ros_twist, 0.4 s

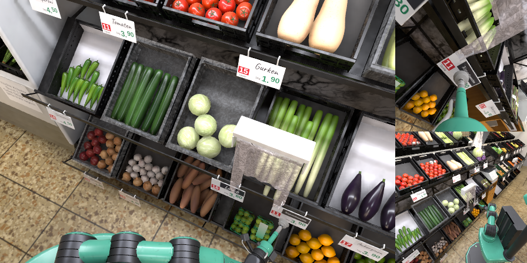R 15 -711 764, 50 -84 -22, -26 -39 89, 0. Camera -294 -276 2028, 55 -17 -82, -32 -95 -2

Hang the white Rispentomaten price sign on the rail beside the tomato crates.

twist: {linear: {x: 0.048, y: -0.046, z: -0.015}, angular: {x: -0.08, y: -0.07, z: 0.28}}
gripper: {position: 0.000}
